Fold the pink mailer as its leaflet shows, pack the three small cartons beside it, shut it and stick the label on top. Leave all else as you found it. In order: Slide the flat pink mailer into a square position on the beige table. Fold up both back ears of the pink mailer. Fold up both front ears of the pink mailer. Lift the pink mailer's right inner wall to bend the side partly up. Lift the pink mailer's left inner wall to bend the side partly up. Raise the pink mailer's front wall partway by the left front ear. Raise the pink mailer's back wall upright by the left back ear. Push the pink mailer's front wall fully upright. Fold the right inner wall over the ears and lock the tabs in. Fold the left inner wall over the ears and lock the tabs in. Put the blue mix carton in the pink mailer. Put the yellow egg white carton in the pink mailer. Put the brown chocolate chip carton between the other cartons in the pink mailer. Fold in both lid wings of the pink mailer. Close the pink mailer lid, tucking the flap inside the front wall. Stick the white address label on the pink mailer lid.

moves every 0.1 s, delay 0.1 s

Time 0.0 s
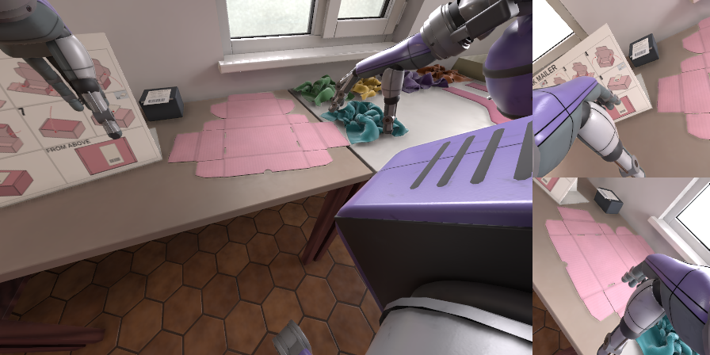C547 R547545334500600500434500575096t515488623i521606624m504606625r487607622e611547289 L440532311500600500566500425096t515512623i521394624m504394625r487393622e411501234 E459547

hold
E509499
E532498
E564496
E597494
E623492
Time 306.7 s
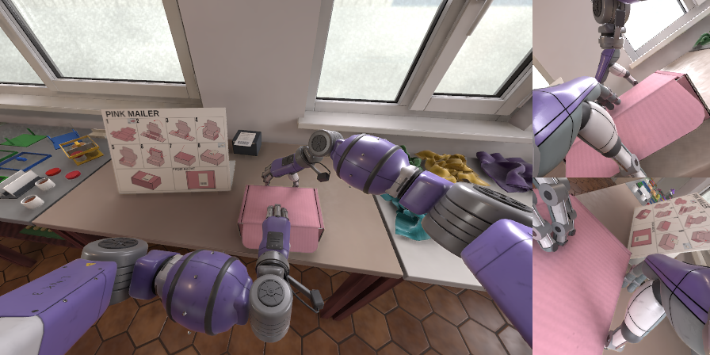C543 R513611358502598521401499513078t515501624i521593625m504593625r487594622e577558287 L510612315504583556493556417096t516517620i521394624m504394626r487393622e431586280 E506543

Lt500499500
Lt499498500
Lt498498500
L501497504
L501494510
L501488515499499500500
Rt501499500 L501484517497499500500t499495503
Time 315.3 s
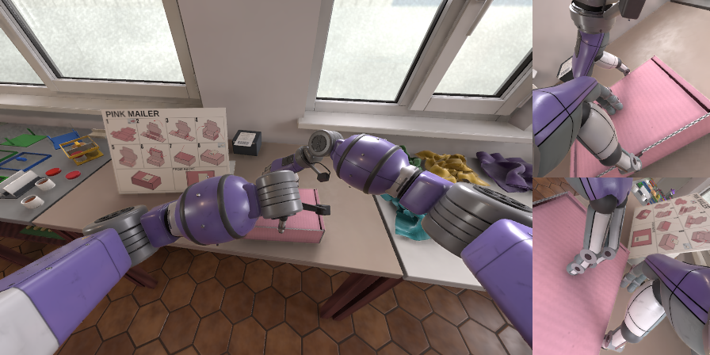C543 R513611358502598521401499512078t515500624i521593625m504593625r487594622e577558287 L511605324500600499494499400078t515500624i521406625m504406625r487406622e436576290 E506543

hold
hold
R500482501 L499486497507500500500
R500464503500499500500 L499471494514500499500
R500457503 L500464492517500499500
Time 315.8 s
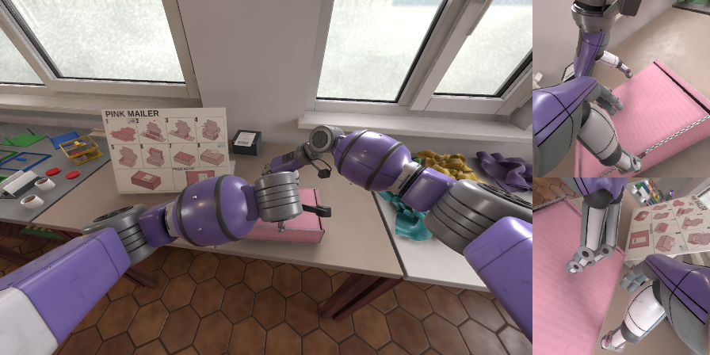C543 R513605358502598521401499512078t515500624i521593625m504593625r487594622e578556287 L510601323500600506494506400078t515500624i521406625m504407625r487406622e436576290 E506543

R500462502 L500467493516500499500
R501475502 L501479496510500499500
L500494499503500500500
L500500500
hold
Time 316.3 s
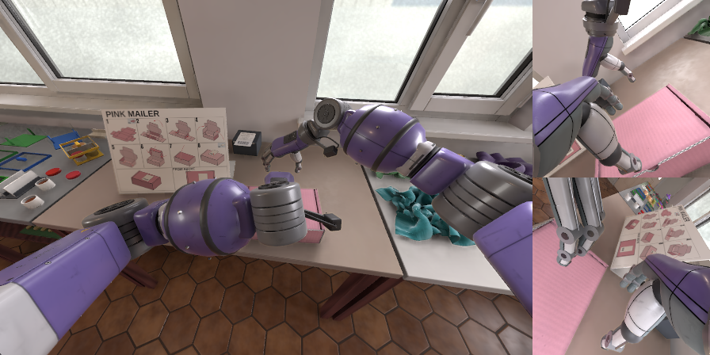C543 R513592359502598521401499512078t515500624i521593625m504593625r487594622e578550289 L510590322502597524494524403078t515500624i521406625m504407625r487406622e437573292 E506543

R500500500
hold
R508500498500501504500 L496499506499504500500t500493500i500506500m500506500r500505500e489493501
R523500494501503510500 L490498517499512501500t500488500i500512500m500511500r500511500
R535500491503505515500e540514474 L485497522498517502500t500487500i500513500m500512500r500512500
R537500490503506516500 L483497518498518502500t500488500i500512500m500512500r500512500
R537500490503506516500 L482496512498518501500t500490500i500512500m500512500r500512500
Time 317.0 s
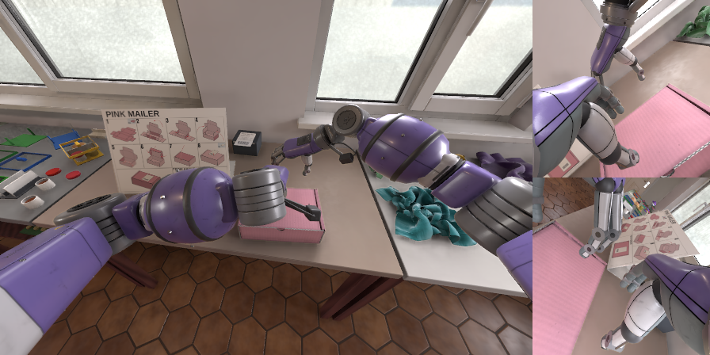C543 R521592357490597523402486516078t515500624i521593625m504594625r487594622e589553282 L507589327503598522479522405057t515489624i521417625m504417625r488416622e427569292 E506543

R536501491502506515500 L481496507498518501500t500491500i500512500m500512500r500512500
R536501491502506515500 L481496503498518501500t500491500i500511500m500511500r500511500
R537501490503506516500 L481497500498518501500t500491500i500505500m500505500r500506500
R538501490503506516500 L481497496498518501500t500501500i500501500m500501500r500504500
R536501491502506516500e514512471 L481496493498518501500t500496499i500504499m500502499e471482484
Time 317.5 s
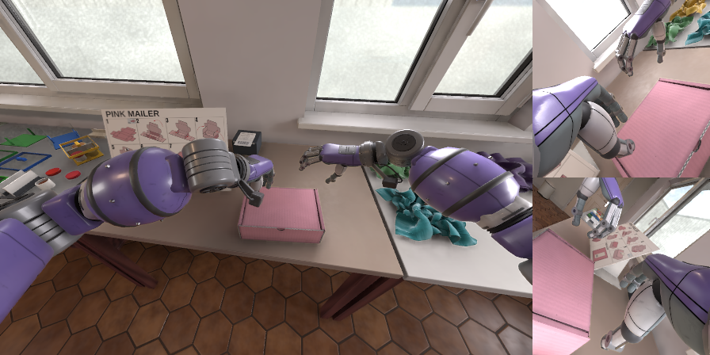C543 R540592352465589531413457525078t515500624i521593625m504594625r487594622e604562265 L497587331507598517447518417026t515475624i521434625m504434625r488433622e408561285 E506543

R536502490502506516500 L480496491498519501500t500499500i500502500m500502500e473480484
R537502490503506516500 L479497488498519502500t500496500m500501500
R536502490503506516500 L480498485498518502500t501490498i500505499m500503500
R537502490503506516500 L479496484498518501500t500499500i501500500m499500500
R536502490502506516500 L479496482497518501500i500498500m500500501
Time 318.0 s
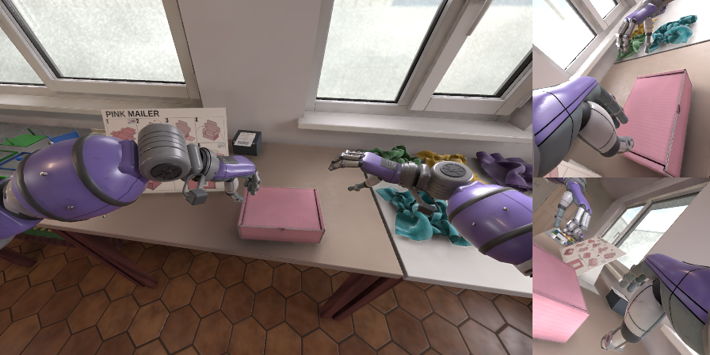C543 R559592347445573540433432531078t515500624i521593625m504594625r487594622e609570250 L486586325509599511422514439019t516470624i521437625m504435625r488435622e394552276 E506543

R535502491502506515500e492520486 L480497480497518502500t499504501i500497501m500499500
R528502493502505512500e490520490 L479497476498519502500
R513502496501502506500 L478497471498519502500
L483498475498514501500
L492499487498507501500
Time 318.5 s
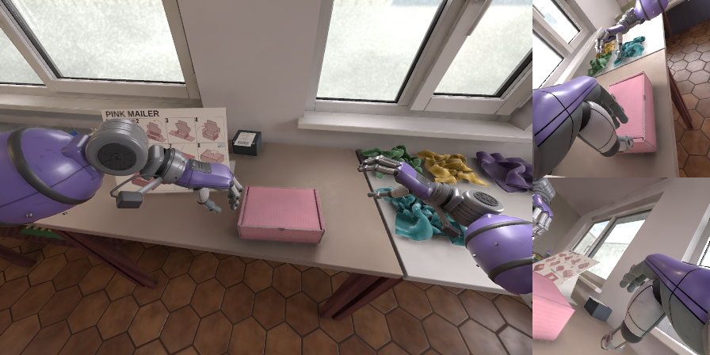C543 R574592343433557548454418533078t515500624i521593625m504594625r487594622e607578244 L474583311509600504405510471020t515471624i521435626m504436625r488435622e384545263 E506543

L499501497499502501500
hold
L500500500
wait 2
L499500501
hold
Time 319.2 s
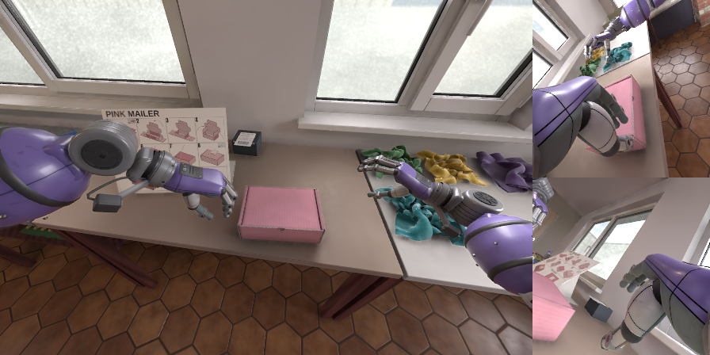C543 R574592343434557548453418533078t515500624i521593625m504594625r487594622e607578244 L473583309508600502404509474020t515471624i521436626m504436625r488435622e384545263 E506543

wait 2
Rm500499500
Rt500497500i499504500m500488499r500493500
Rt500493500i497508500m501462482r500467491
Rt500490499i495510499m502455463r502449467
Rt500491498i495507498m502469457r503458452
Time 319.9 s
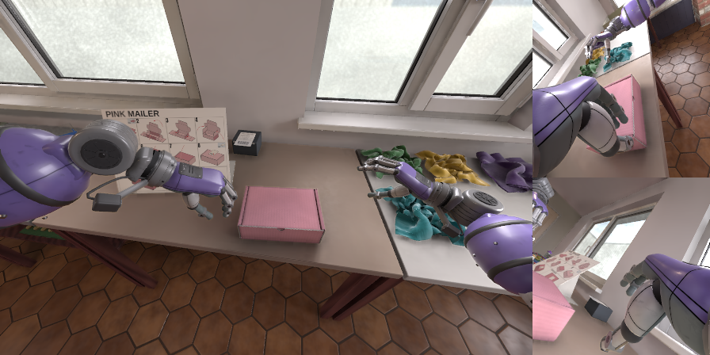C543 R574592343434557548453418533076t515497624i520598625m504576621r487581620e607578244 L473583309508600502404509474020t515471624i521436626m504436625r488435622e384545263 E506543

Rm501487472r502481457
hold
Rt500499500i500503499m500498493r500500492
Rr500500497
hold
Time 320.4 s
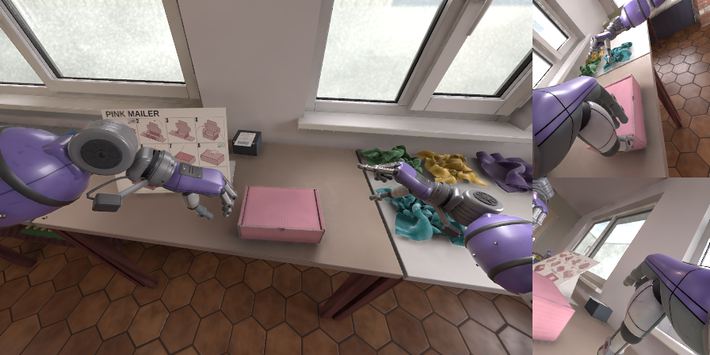C543 R574592343434557548453418533070t515488623i515602625m506543576r490540567e607578244 L473583309508600502404509474020t515471624i521436626m504436625r488435622e384545263 E506543

hold
hold
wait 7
B506503504
B516509512
B527517520
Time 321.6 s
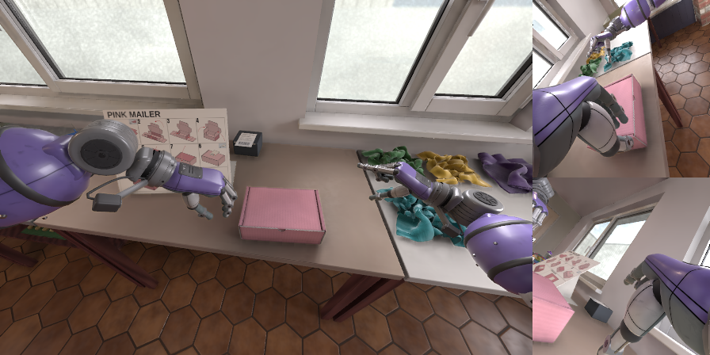C543 R574591344433557548453418533071t515488623i515604624m506543574r490540566e607578243 L473583309508600503404509474020t515471624i521436626m504436625r488435622e384545264 E506543

B537523527
B545528533
B551532538
B553533539
B554534540
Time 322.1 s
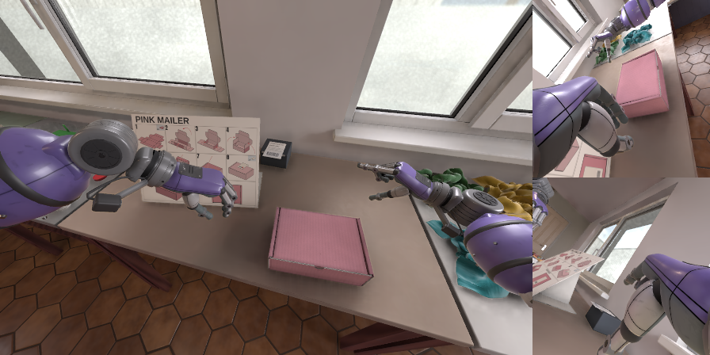C543 R574592343433557548453418533071t515488623i515604624m506543574r490540566e608578239 L473583309508600503404509474020t515471624i521436626m504436625r488435622e386545262 E506543

B551532538
B546529535
L501499498 B540525530
B532520524
B521513516
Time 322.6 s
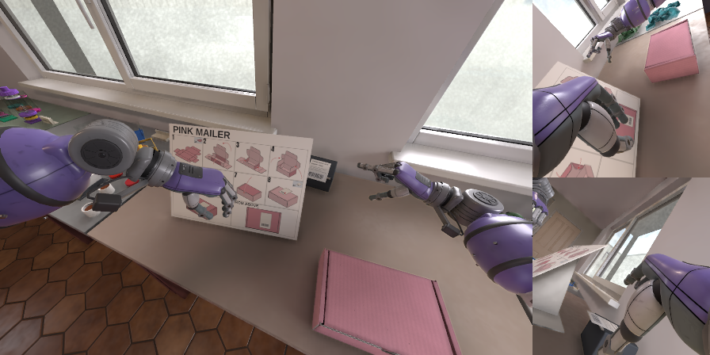C543 R574592343434558548453418534071t515488623i515604624m506543574r490540566e608578241 L473583309509600502404509474020t515471624i521436626m504436625r488435622e385545262 E506543

B511507508
hold
hold
hold
hold
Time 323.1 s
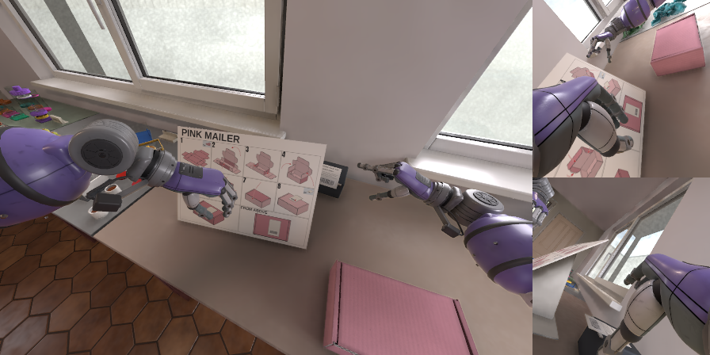C543 R574592343434557548453418533071t515488623i515604624m506543574r490540566e606578244 L473583309508600503404509474020t515471624i521436626m504436625r488435622e384545264 E506543

hold
hold
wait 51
Rt500502501i500499500
R499502501t500512502i500494501
R498504503t500517502i500489501
